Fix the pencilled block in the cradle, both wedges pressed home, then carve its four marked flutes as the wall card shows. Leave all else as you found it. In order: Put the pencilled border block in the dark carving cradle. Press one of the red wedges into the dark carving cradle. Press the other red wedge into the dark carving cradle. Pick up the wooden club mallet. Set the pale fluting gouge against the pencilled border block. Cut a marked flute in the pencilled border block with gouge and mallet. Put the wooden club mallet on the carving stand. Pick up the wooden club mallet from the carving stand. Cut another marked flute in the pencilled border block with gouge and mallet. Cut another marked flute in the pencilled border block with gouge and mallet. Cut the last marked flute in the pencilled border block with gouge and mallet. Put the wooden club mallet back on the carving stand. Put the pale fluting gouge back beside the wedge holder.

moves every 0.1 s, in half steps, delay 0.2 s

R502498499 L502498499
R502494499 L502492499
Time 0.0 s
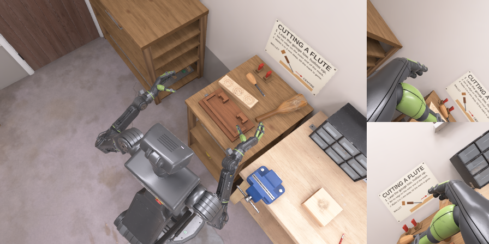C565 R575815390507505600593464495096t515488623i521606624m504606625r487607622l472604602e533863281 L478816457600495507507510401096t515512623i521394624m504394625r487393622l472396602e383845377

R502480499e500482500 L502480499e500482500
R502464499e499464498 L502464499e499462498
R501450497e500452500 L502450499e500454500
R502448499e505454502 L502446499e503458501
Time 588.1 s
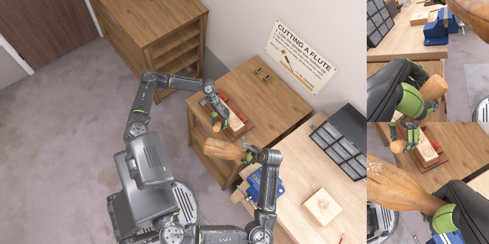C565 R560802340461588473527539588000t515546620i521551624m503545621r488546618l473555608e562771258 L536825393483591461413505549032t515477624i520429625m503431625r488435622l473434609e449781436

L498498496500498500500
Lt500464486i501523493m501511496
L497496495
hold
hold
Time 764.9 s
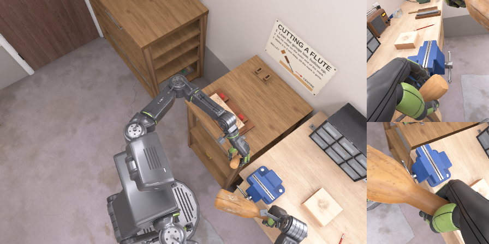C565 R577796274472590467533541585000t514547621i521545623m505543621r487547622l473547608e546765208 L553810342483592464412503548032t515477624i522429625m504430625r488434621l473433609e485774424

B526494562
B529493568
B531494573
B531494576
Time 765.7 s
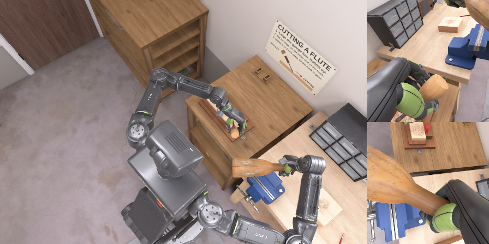C565 R601796328485590459500542591000t514547620i521545623m505543621r487547622l473547608e595765255 L554810383497592460401503513032t515477624i522429625m504430625r488434621l473433609e461774434

B516496539
B510498525
B504499511
hold
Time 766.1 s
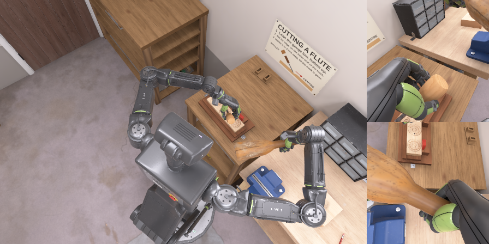C565 R605796353492590457486542590000t514547620i521545623m505543621r487547622l473547608e611765280 L550810400504592460400503497032t515477624i522429625m504430625r488434621l473433609e449774436

hold
hold
hold
hold
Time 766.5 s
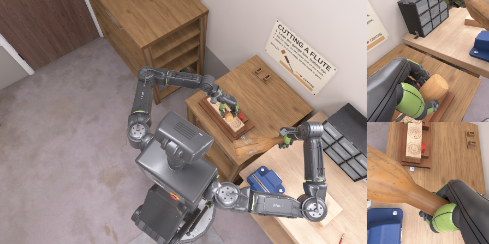C565 R605796356493590457484541590000t514547620i521545623m505543621r487547622l473547608e612765283 L548810401505592460400503495032t515477624i522429625m504430625r488434621l473433609e448774436

hold
hold
hold
hold
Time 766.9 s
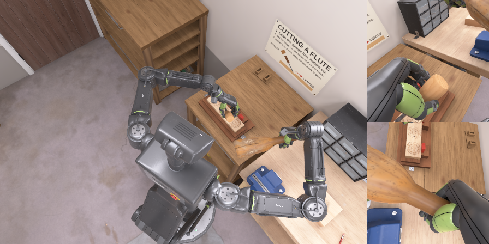C565 R605796356493590457484541590000t514547620i521545623m505543621r487547622l473547608e612765283 L549810402504592460400503495032t515477624i522429625m504430625r488434621l473433609e448774436

R496496502 L499502494
R497500506500502504500 L501506490
R498506513502504504500 L504514482
R500512516501506502500 L506522474
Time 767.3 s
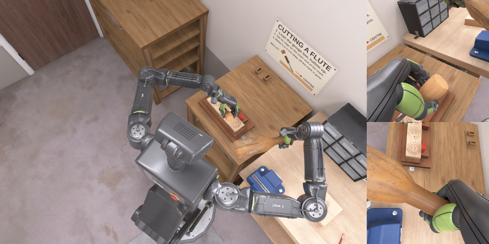C565 R605796356493590457484541590000t514547620i521545623m505543621r487547622l473547608e612765283 L549810401505592460400503495032t515477624i522429625m504430625r488434621l473433609e448774436

R500518521501508502500 L510528467
R499522523503510501500 L512532464
R499522523504510500500 L512534467
R499520523503510501500 L508532473500498500500
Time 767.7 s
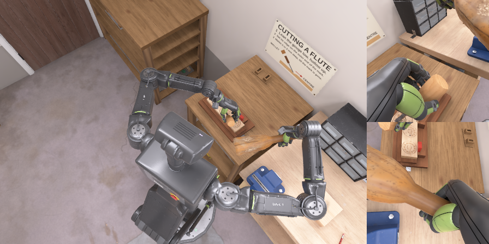C565 R605800360493591458488541591000t514547620i521545623m505543621r487547622l473547608e612767285 L551815396504592460400503495032t515477624i522429625m504430625r488434621l473433609e451776435

R498516522503508501500 L502524483
R498512517503506501500 L500518491
R497508511502504504500 L498512496
R497502506502504504500 L496508497
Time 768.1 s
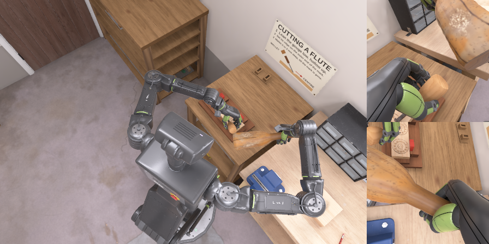C565 R606806365493592461496539592000t514547620i521545623m505543621r487547622l473547608e613768287 L554823390504592460400502494032t515477624i522429625m504430625r488434621l473433609e455780434

R497498504
hold
hold
hold
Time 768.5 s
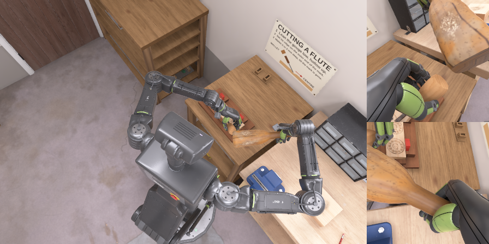C565 R606808367493592462499538592000t514547620i521545623m505543621r487547622l473547608e613769288 L554825390504592460400502494032t515477624i522429625m504430625r488434621l473433609e455781434

R501484481499492510500 L498500501
R506474460496484514500 L501502502
R510470451496480514500 L503504501i498522493m500511497r501505499
R508474455496482514500 L501504502500502500500
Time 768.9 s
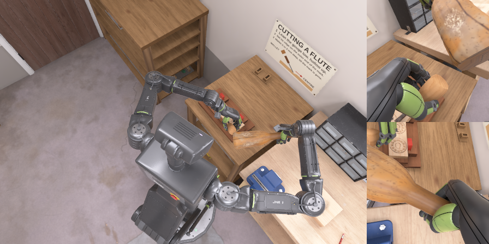C565 R607807364493592460495539592000t514547620i521545623m505543621r487547622l473547608e613769287 L554825390505592460400502494032t515477624i522429625m504430625r488434621l473433609e455781434

R504482473497490511500 L498506501
R498488492 L498506501
hold
hold
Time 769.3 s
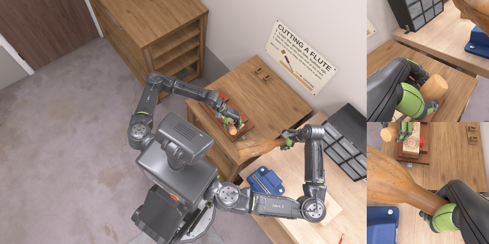C565 R609803356492590457484541590000t514547620i521545623m505543621r487547622l473547608e612768283 L555827390504592460400502495032t515477624i521429625m504430625r488434621l473433609e456782434

hold
hold
hold
hold
L497498499
